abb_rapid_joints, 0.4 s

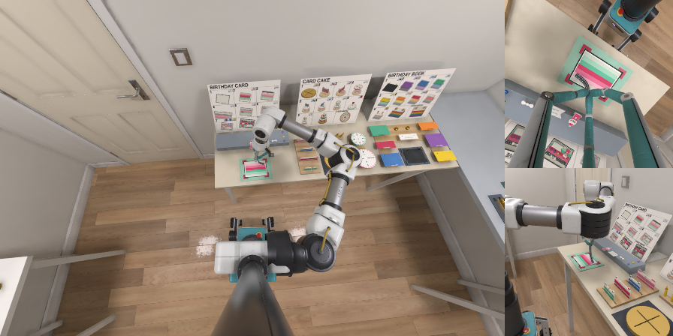R joints 91 33 -80 98 -91 96 149, 512 -41 111, -1 5 -100, -9 99 5, 1, tips 0 -8 199, 6 4 199, -5 3 200. Torso joints 285. Base. Camera 113 -6 984, 36 0 -93, -2 -100 0
MoveAbsJ [90.7,33.1,-79.7,97.7,-91.3,95.7,149.3], vmax, fine, tool0;
g_MoveTo 0.5;
Set_thumb [0.0,-7.6,199.4];
Set_index [5.6,3.6,198.9];
Set_middle [-4.8,3.2,199.7];
Set_torso [285.4];
Set_base [0.0,0.0,0.0];

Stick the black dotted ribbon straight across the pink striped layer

MoveAbsJ [88.0,42.0,-75.3,99.7,-86.9,91.7,142.5], vmax, fine, tool0;
g_MoveTo 0.0;
Set_thumb [0.0,-4.7,198.5];
Set_index [2.6,1.9,197.7];
Set_middle [-1.2,0.7,198.2];
Set_base [0.0,0.1,0.0];
